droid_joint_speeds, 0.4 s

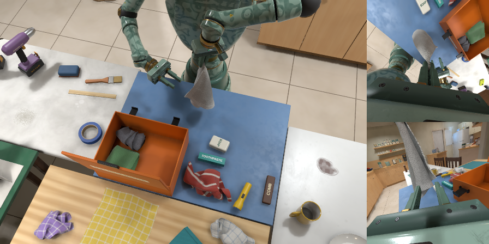R joints -1 34 -26 114 119 -37 -72, 384 -68 204, 42 91 -3, 91 -42 0, 35. L joints 130 24 -113 111 140 -77 131, 392 48 383, 4 -15 -99, 55 -82 15, 3. Torso joints 410. Base. Camera 1169 197 1368, -46 -14 -88, -25 97 -2

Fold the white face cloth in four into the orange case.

[0.11, 0.04, -0.06, -0.04, 0.01, -0.07, 0.08, 0.68, 0.00, 0.00, 0.00, 0.00, 0.00, 0.00, 0.00, 1.00, 0.000, 0.000, 0.000, 0.000]
